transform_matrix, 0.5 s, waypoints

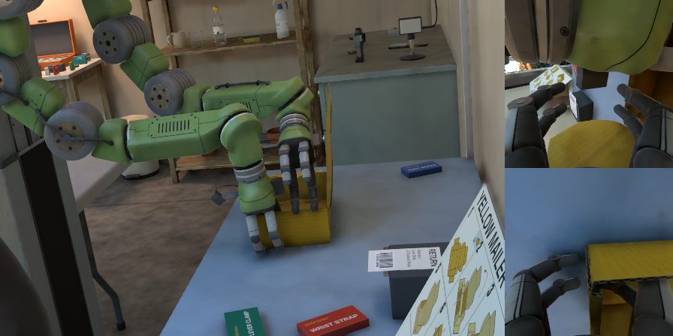R 476 -126 9, 13 7 -99, -11 99 6, 24, tips 19 -20 131, 18 20 131, -18 20 131, -18 -20 131. L 548 -147 124, 13 -84 -53, -1 54 -84, 75, tips 18 49 144, 18 -43 145, -18 -43 145, -18 49 145. Base. Camera 766 -1410 594, -22 93 -30, 97 19 -13
right matrix: -0.985 -0.110 0.132 0.476 -0.102 0.992 0.070 -0.126 -0.139 0.056 -0.989 0.009; gripper: 0.024; thumb: 0.019 -0.020 0.131; index: 0.018 0.020 0.131; middle: -0.018 0.020 0.131; ring: -0.018 -0.020 0.131
left matrix: -0.992 -0.007 0.126 0.548 -0.110 0.537 -0.836 -0.147 -0.062 -0.844 -0.533 0.124; gripper: 0.075; thumb: 0.018 0.049 0.144; index: 0.018 -0.043 0.145; middle: -0.018 -0.043 0.145; ring: -0.018 0.049 0.145
base: 0.000 0.000 0.000

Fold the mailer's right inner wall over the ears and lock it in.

right matrix: -0.985 -0.110 0.131 0.478 -0.102 0.992 0.069 -0.126 -0.137 0.055 -0.989 0.008; middle: -0.018 0.020 0.130; ring: -0.018 -0.020 0.130
left matrix: -0.993 -0.011 0.116 0.547 -0.104 0.531 -0.841 -0.148 -0.052 -0.848 -0.528 0.136; gripper: 0.083; thumb: 0.018 0.054 0.145; ring: -0.018 0.072 0.141
base: 0.000 0.000 0.001
